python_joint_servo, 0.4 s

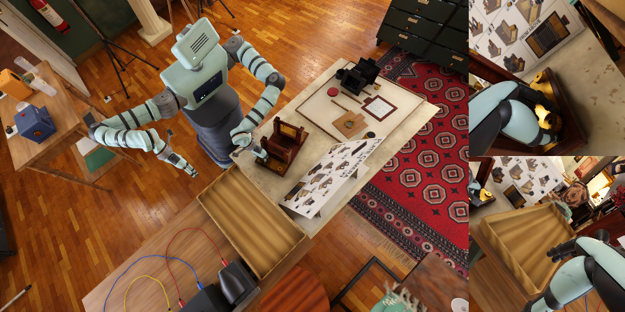R joints 111 120 -73 130 -103 75 -170, 458 -342 254, 0 0 -100, 99 17 0, 81, tips 13 -10 103, 18 89 104, 3 90 105. L joints 108 22 -88 86 93 -111 153, 574 -43 38, 0 0 -100, -90 -44 0, 6, tips 3 -26 105, 23 -51 106, 5 -37 59. Torso joints 107. Base. Camera 936 -271 1037, -43 12 -89, 63 75 -20
right.servo_j([1.939, 2.091, -1.273, 2.275, -1.797, 1.302, -2.966])
right.gripper.move(0.081)
right.move_thumb(0.013, -0.010, 0.103)
right.move_index(0.018, 0.089, 0.104)
right.move_middle(0.003, 0.090, 0.105)
left.servo_j([1.879, 0.383, -1.542, 1.499, 1.616, -1.938, 2.664])
left.gripper.move(0.006)
left.move_thumb(0.003, -0.026, 0.105)
left.move_index(0.023, -0.051, 0.106)
left.move_middle(0.005, -0.037, 0.059)
torso.move(0.107)
base.move(0.000, 0.000, 0.000)

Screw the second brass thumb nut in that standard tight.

left.servo_j([1.879, 0.383, -1.542, 1.499, 1.613, -1.936, 2.662])
left.gripper.move(0.007)
left.move_thumb(-0.002, -0.025, 0.104)
left.move_index(0.028, -0.054, 0.106)
